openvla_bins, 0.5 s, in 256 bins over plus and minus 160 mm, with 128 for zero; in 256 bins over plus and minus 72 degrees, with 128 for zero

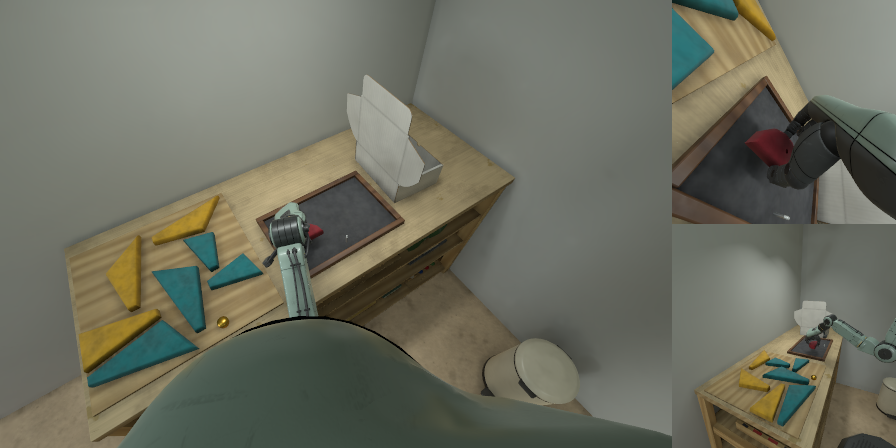R -108 27 923, 36 34 87, -54 -69 49, 35, tips 20 19 148, 19 91 150, 8 54 75, -13 51 67. Base. Camera 857, 0 -58 -82

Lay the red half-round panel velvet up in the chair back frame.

219 119 137 128 127 128 43 128 128 128 128 128 128 128 128 128 128 128 128 128 128 128
